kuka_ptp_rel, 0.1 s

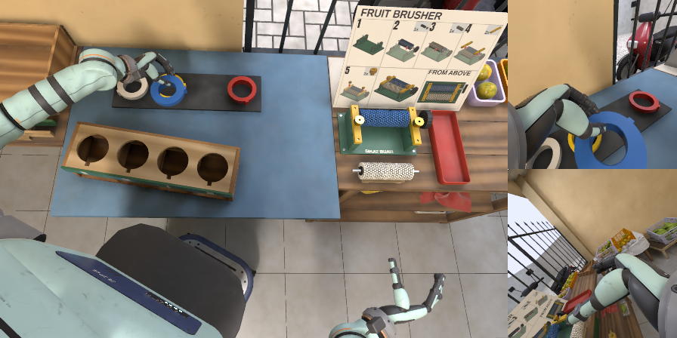R joints -35 34 2 133 118 45 -19, 337 -415 253, 98 19 -6, 19 -98 -5, 81, tips 13 -10 103, 18 89 104, 3 89 105. L joints 16 52 -22 97 58 -47 74, 521 305 139, 21 -55 -81, -93 -38 2, 15, tips 12 -21 105, 17 -49 105, 3 -49 105. Torso joints 320. Base. Camera 162 -100 896, 30 10 -95, 48 -88 6

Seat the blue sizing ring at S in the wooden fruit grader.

L: PTP_REL {A1 0.21, A2 2.68, A3 -1.24, A4 0.04, A5 7.06, A6 1.75, A7 -7.34}
L: GRIP(0.9)
